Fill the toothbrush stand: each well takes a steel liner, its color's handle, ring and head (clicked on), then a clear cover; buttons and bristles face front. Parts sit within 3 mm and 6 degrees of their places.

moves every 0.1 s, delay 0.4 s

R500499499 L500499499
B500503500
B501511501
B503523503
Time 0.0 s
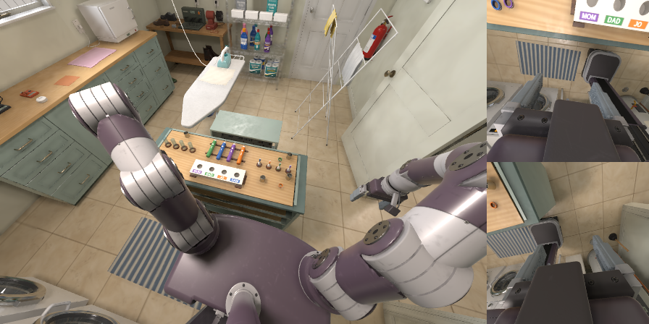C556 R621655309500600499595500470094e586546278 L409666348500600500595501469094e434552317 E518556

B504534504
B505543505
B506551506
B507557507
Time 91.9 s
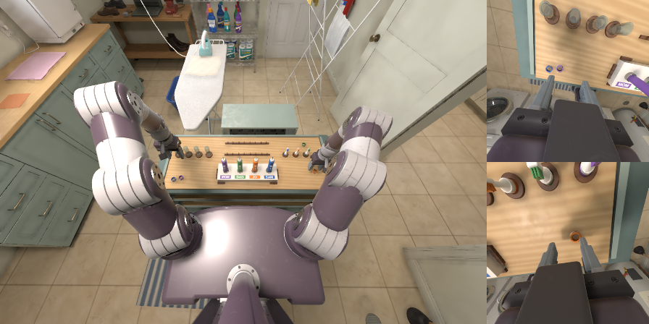C560 R597701357499600500600501500046e579582328 L416669357499600500600501500052e431558316 E500560

hold
hold
hold
hold
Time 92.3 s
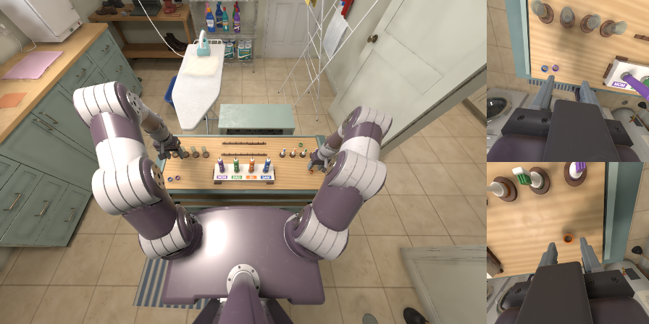C560 R598700357500600500600500500046e581582327 L417669357500600500600500501052e433558316 E500560

hold
L495504497500502500500
L492508494500505500497
L489513492500510500500
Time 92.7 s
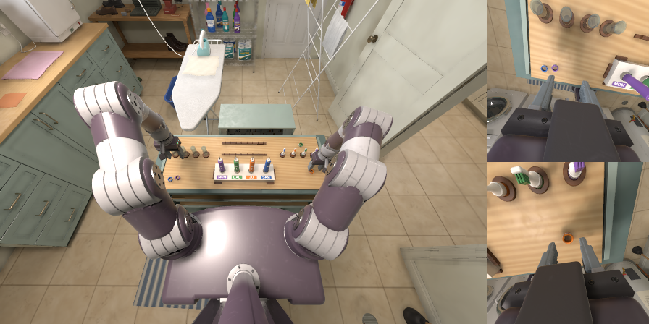C560 R598701357500600500600500500046e581582328 L417669357500600500600500500052e433558316 E500560

L486516490500514500500
L484517490500515500500
L485516490500516500500
L486515491501517500500
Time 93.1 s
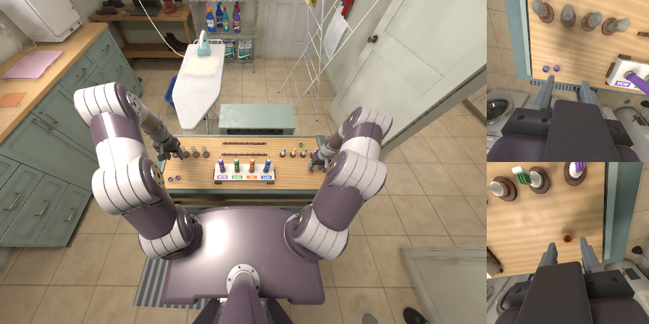C560 R598700357500600500600500500046e582582328 L416671356500600500600500497048e432559317 E500560

L487514491500517501497
L488514491500516501500
L487514491500516500500
L486515491500517500500
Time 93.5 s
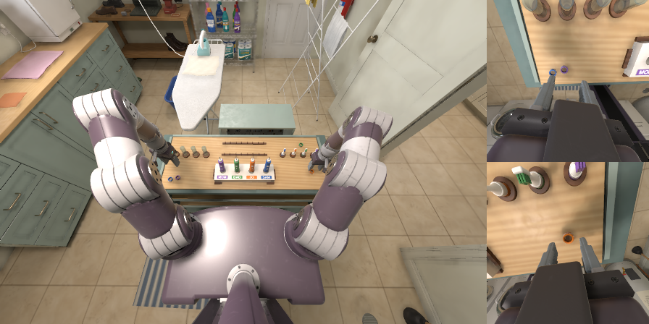C560 R598700357500600500600500500046e582582328 L410679352501600500597499474049e426564318 E500560

L485517491500517500500
L485522490501515500500
L485526490501512501500
L490523492500507501500
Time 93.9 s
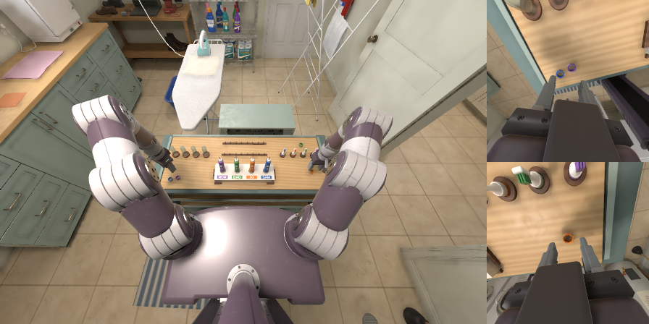C560 R598700357500600500600500500046e581582328 L404686349501600500587499450046e421569319 E500560

L496516496
L499508499
hold
L501499499
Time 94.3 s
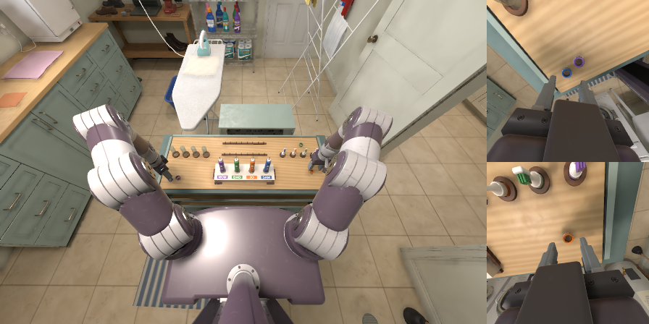C560 R598700357500600500600500500046e582582328 L397695345501600500573499431046e415576319 E500560

hold
hold
L501503499
L502508500
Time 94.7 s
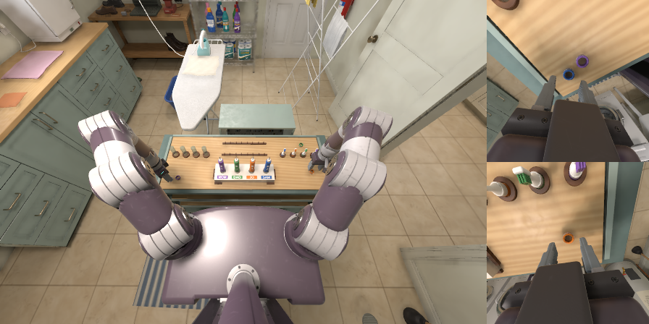C560 R598700357500600500600500500046e582582328 L396700344500600500571500430046e413580320 E500560

L502516500500501500500
L501520500
L501517499
L500511499501500500475
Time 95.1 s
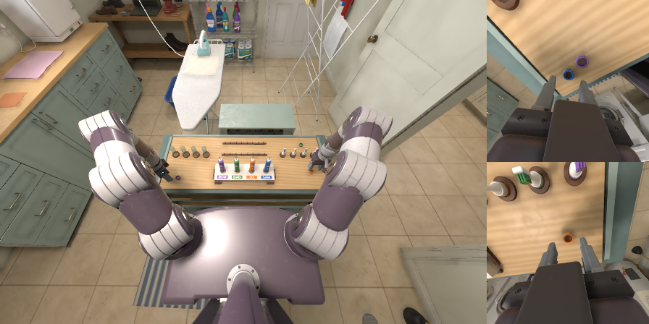C560 R598700357500600500600500500046e582582328 L396700344500600500571500430046e413581320 E500560

L500505499
L500501499
hold
hold
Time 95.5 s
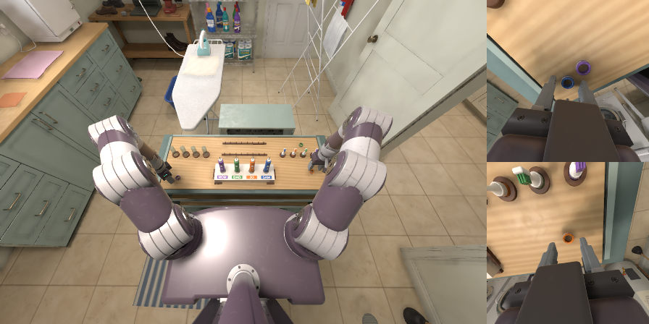C560 R598700357500600500600500500046e582582327 L397708345500600499571499429046e413587322 E500560

L500500499500500500495
hold
hold
hold
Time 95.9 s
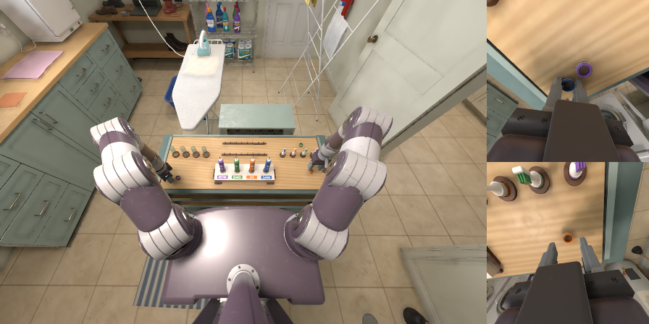C560 R598700357500600500600500500046e582582328 L397710345500600500571500429024e412589323 E500560

L501492499
L503482500
L511471501500499500500
L523464501500497500500
L534465501500496500500
L542469502499495500500
L545472503499494499500
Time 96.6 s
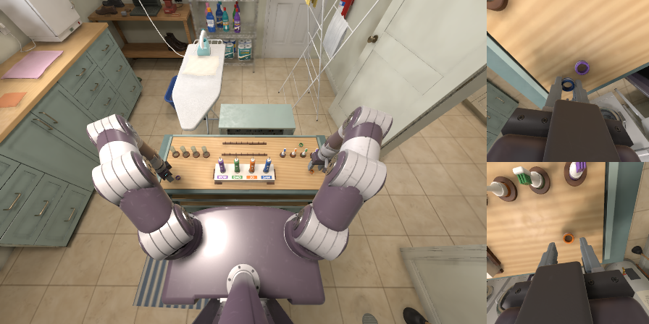C560 R598700357500600500600500500046e582582327 L398705345500600500571500430024e413586322 E500560

L546473503500494499500
L546473502500493499500
L546472502500492499500
L545472503500492498500
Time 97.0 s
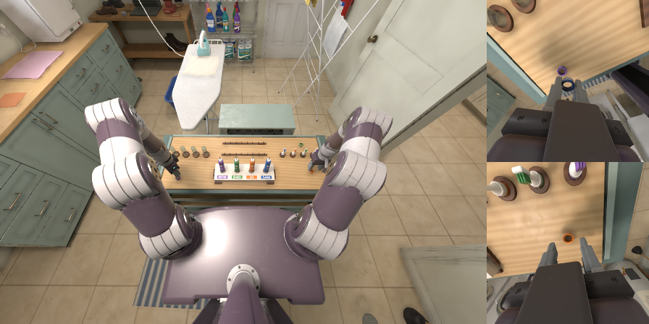C560 R598700357500600500600500500046e581582328 L413690346499600500576501435024e424571321 E500560

L545473503499492498500
L545473503499491499500
L546473503500490499500
L546473503500490499500
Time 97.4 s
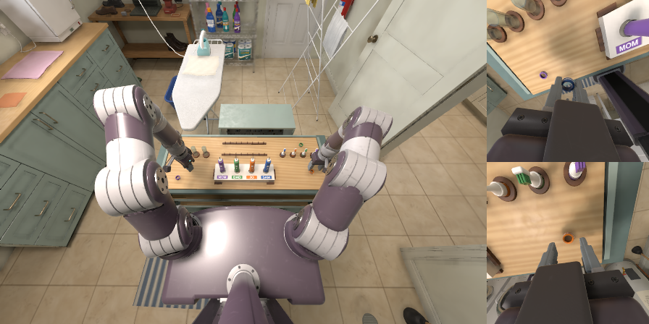C560 R598700357500600500600500500046e581582328 L431680347498600501582502442024e439560318 E500560

L546474502500491499500
L548481503500490499500
L551489503499489498500
L552494504499489498500
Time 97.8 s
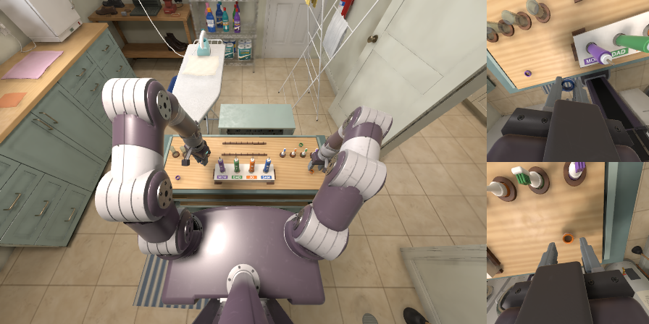C560 R598700357500600500600500500046e581582328 L453667349499600501590502456024e452552312 E500560

L553497503500490499500
L553497503501490499500
L553496503500490499500
L552497502500490499500
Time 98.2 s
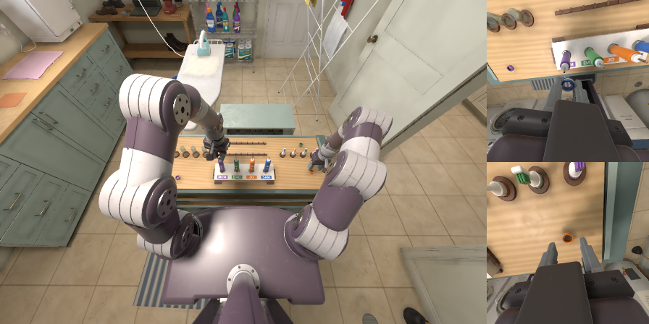C560 R598700357500600500600500500046e581582328 L475660351499600500595501470024e463549309 E500560

L552497503500491498500
L553497503500492498500
L552498503500493499500
L547501503501494499500
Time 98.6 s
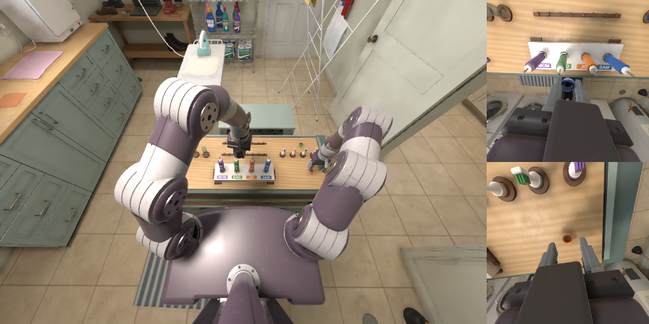C560 R598701357500600500600500500046e581582328 L495659353498600500599502483024e475552310 E500560

L539505502501495499500
L525509501
L511512500
L503508499
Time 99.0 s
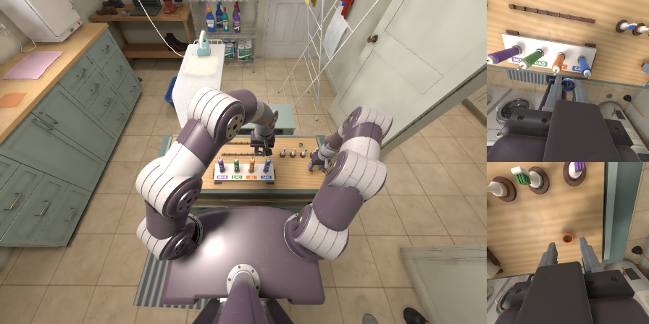C560 R598700357500600500600500500046e581582328 L518658355499600500600501496024e486558311 E500560

hold
hold
hold
hold
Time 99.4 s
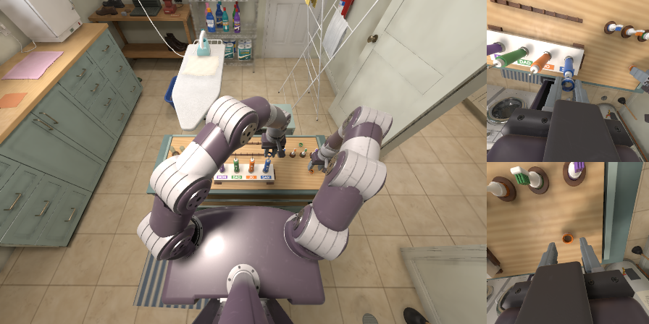C560 R598701357500600500600500500046e581582328 L530662355499600500600501500024e493564313 E500560

L499500499
L498500499
hold
L498499499
hold
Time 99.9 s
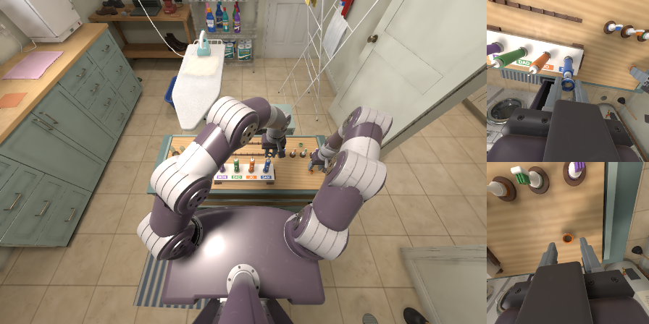C560 R598701357500600500600500500046e581582328 L530662356500600500600500500024e494565313 E500560

hold
L500501497
L500504495
L499506496
L499507498
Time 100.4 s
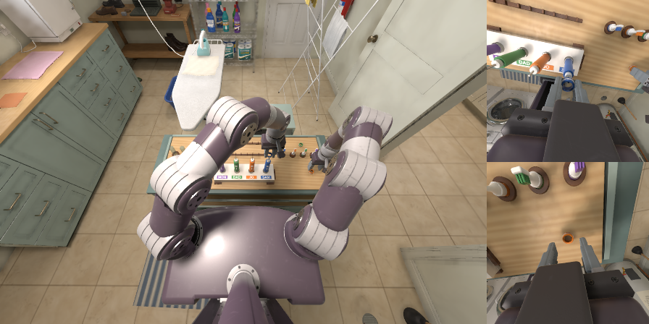C560 R598700357500600500600500500046e581582328 L530662356500600500600500500024e494565313 E500560

L499510499
L499513499
L499515499
L499514499
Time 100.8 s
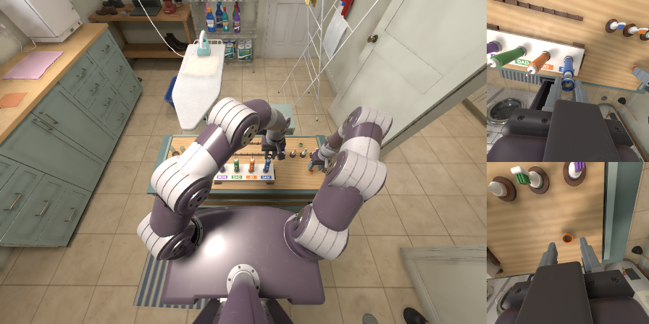C560 R598700357500600500600500500046e581582328 L530665355500600500600500500024e494565313 E500560

L499511499
L498506499
L498503499
hold
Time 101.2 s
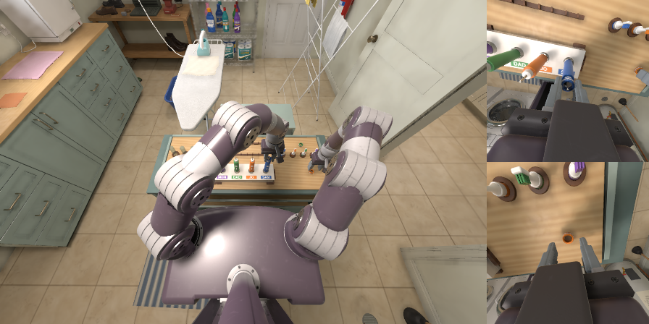C560 R598701357500600500600500500046e581582328 L530671355499600500600501500024e496569314 E500560

hold
hold
R499503499
R500509498
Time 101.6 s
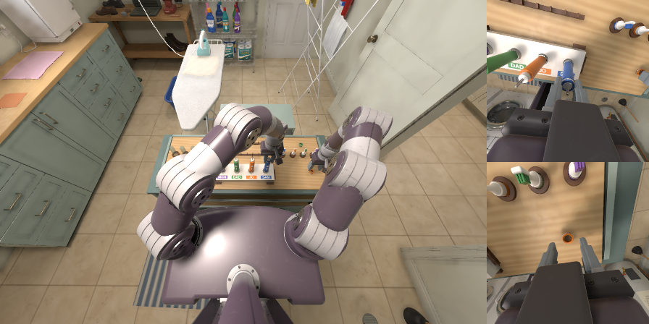C560 R598700357500600500600500500046e581582328 L531673355500600501600500500024e496571315 E500560

R500516498
R499520498 L499501498499499500521
R499517498
R499510499500500500474 L498501499500500500500
R499504499 L498499499
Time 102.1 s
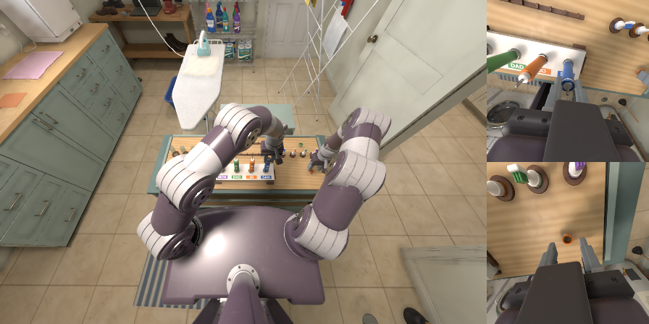C560 R598702357500600500600500500046e581584328 L531673355500600501600500500024e496571316 E500560

R499501499
hold
R499499499
hold
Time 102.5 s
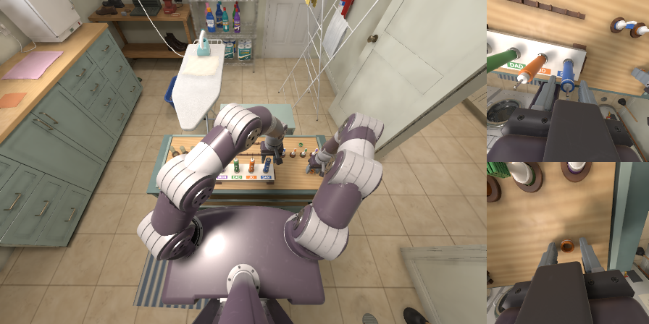C560 R598710356499600500600501500037e582590329 L530674355500600500600500501045e496571315 E500560

hold
hold
hold
hold
hold
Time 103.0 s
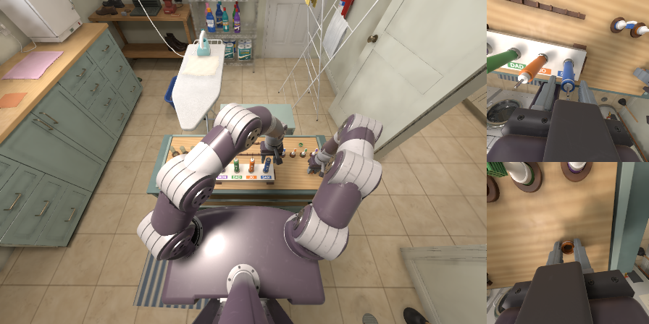C560 R598711357500600500600500500025e582591330 L530674355500600500600500501045e496571316 E500560

R498499499
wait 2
R499498499
hold
R499497499 L499498499
R499491499 L499491499
R496482499 L499483499
R487470498 L496472498
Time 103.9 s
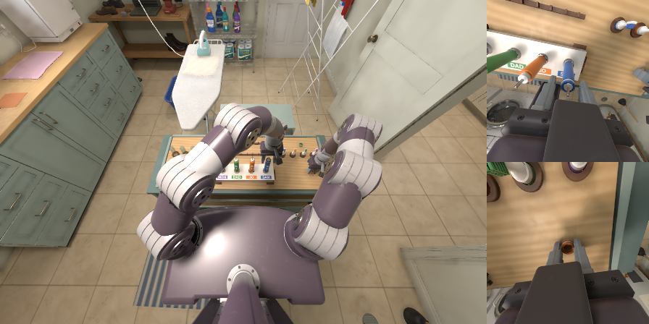C560 R598711357500600500600500500025e582591330 L530674355500600500600500501045e496571315 E500560

R476462498 L490465498
R465462498 L476470498
R457466498 L463480497
R455468499 L455490497
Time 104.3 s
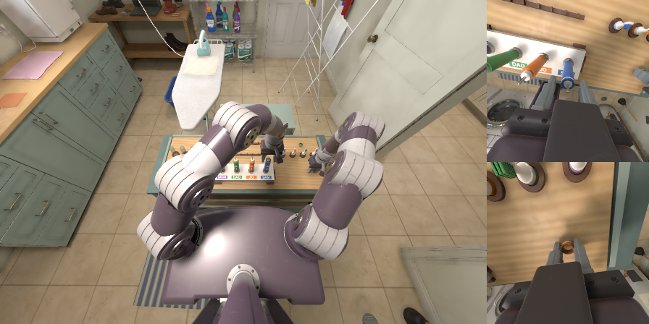C560 R597708356500600500600500500025e581587329 L530671355500600500600500501045e495569314 E500560

R455468499 L449497496
R455469498 L447500496
R455468498 L447500496
R455468498 L447500496
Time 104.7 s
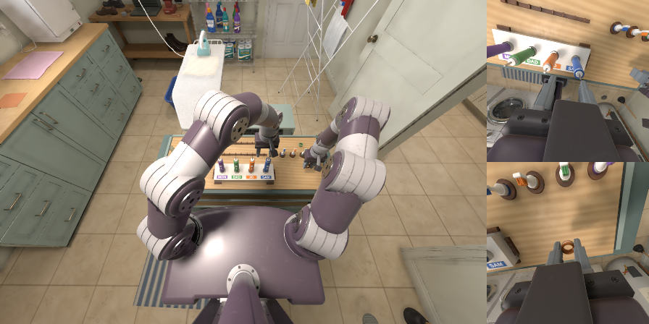C560 R584691356500600500600500500025e571572327 L521658354501600500600499501045e487558311 E500560

R454468498 L446501496
R454468499 L447501496
R454469499 L447501496
R452474498 L447501496
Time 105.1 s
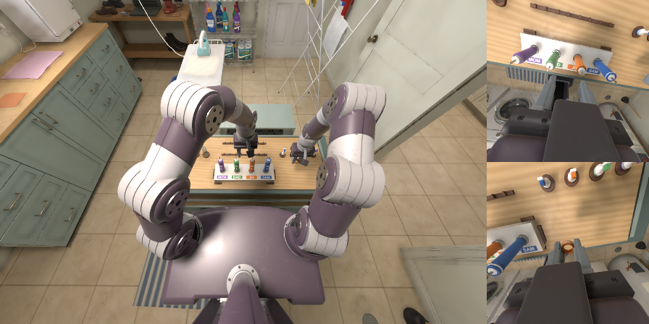C560 R567679356501600500600499500025e557560321 L502658353501600500600499501045e476552309 E500560

R450479498 L447502496
R448486498500499501500 L449509496
R447491498 L451517496
R452499498 L452523497
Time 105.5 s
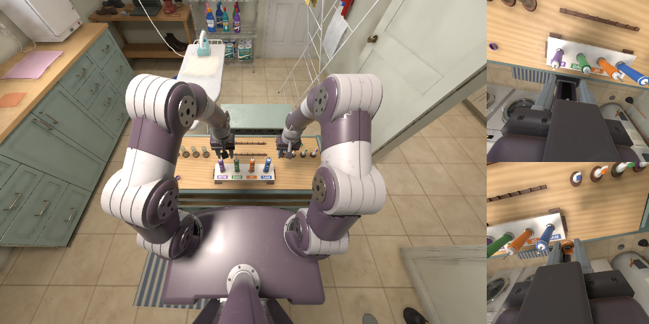C560 R545664356501600500600499500025e546551314 L476658351501600500600499501045e464548308 E500560

R460506499 L454525497
R475512499 L456527496
R489513499 L456528496
R497508499 L456527496
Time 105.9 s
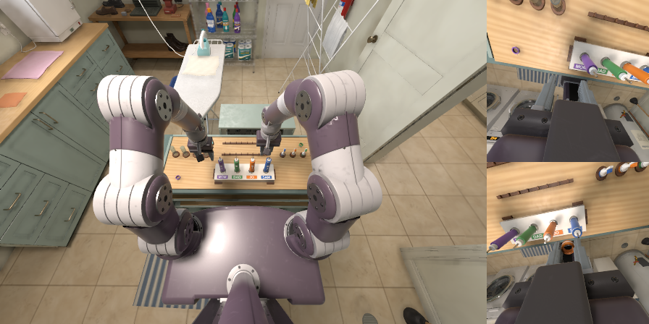C560 R523657355501600501600499501025e535548311 L454663350501600500600499501045e453549310 E500560

L456527495
L456527496
R500500499 L457527496501500501500
L463531497
